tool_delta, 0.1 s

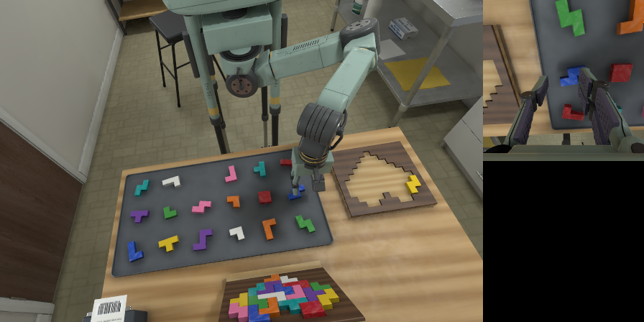R 116 627 328, 1 100 0, -100 1 -5, 46. Base. Camera 704, -8 83 55, 100 10 0

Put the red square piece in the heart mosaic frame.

R500569506499500502500 B500500500
